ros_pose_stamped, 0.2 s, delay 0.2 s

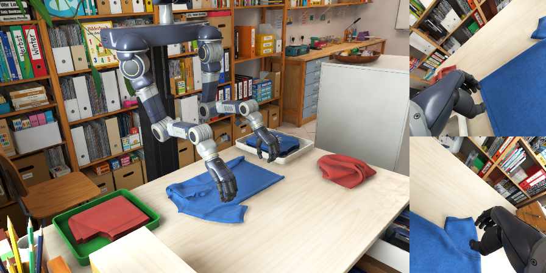R 562 -168 85, 0 0 -100, 100 -7 0, 36, tips 15 22 124, 21 73 125, 4 72 125, -12 73 122, -28 75 109. L 480 168 80, 0 -1 -100, -100 2 0, 34, tips 15 -23 124, 21 -71 126, 4 -71 125, -13 -72 121, -27 -74 110. Base. Camera 1251 -853 717, -70 61 -38, 67 74 -5
right_pose: {position: {x: 0.5623, y: -0.1678, z: 0.0855}, orientation: {x: 0.733, y: 0.681, z: -0.001, w: 0.000}}
right_gripper: {position: 0.0356}
right_thumb: {thumb_x: 0.0146, thumb_y: 0.0218, thumb_z: 0.1240}
right_index: {index_x: 0.0208, index_y: 0.0725, index_z: 0.1250}
right_middle: {middle_x: 0.0039, middle_y: 0.0723, middle_z: 0.1254}
right_ring: {ring_x: -0.0122, ring_y: 0.0730, ring_z: 0.1218}
right_little: {little_x: -0.0279, little_y: 0.0752, little_z: 0.1095}
left_pose: {position: {x: 0.4801, y: 0.1680, z: 0.0800}, orientation: {x: 0.699, y: -0.715, z: 0.002, w: 0.003}}
left_gripper: {position: 0.0338}
left_thumb: {thumb_x: 0.0148, thumb_y: -0.0225, thumb_z: 0.1242}
left_index: {index_x: 0.0207, index_y: -0.0714, index_z: 0.1256}
left_middle: {middle_x: 0.0041, middle_y: -0.0712, middle_z: 0.1255}
left_ring: {ring_x: -0.0126, ring_y: -0.0719, ring_z: 0.1215}
left_little: {little_x: -0.0275, little_y: -0.0737, little_z: 0.1095}
base: {forward: 0.0000, left: 0.0000, turn_left: 0.000}

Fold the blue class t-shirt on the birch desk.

right_pose: {position: {x: 0.6049, y: -0.1657, z: 0.0578}, orientation: {x: 0.752, y: 0.659, z: -0.001, w: 0.005}}
right_gripper: {position: 0.0359}
right_thumb: {thumb_x: 0.0147, thumb_y: 0.0215, thumb_z: 0.1240}
right_index: {index_x: 0.0207, index_y: 0.0727, index_z: 0.1250}
right_middle: {middle_x: 0.0039, middle_y: 0.0715, middle_z: 0.1246}
right_ring: {ring_x: -0.0122, ring_y: 0.0729, ring_z: 0.1218}
right_little: {little_x: -0.0278, little_y: 0.0756, little_z: 0.1095}
left_pose: {position: {x: 0.5280, y: 0.1662, z: 0.0550}, orientation: {x: 0.699, y: -0.715, z: 0.003, w: 0.002}}
left_gripper: {position: 0.0341}
left_thumb: {thumb_x: 0.0148, thumb_y: -0.0222, thumb_z: 0.1242}
left_index: {index_x: 0.0207, index_y: -0.0717, index_z: 0.1257}
left_middle: {middle_x: 0.0041, middle_y: -0.0710, middle_z: 0.1256}
left_ring: {ring_x: -0.0126, ring_y: -0.0723, ring_z: 0.1215}
left_little: {little_x: -0.0274, little_y: -0.0735, little_z: 0.1095}
base: {forward: 0.0000, left: 0.0001, turn_left: 0.000}
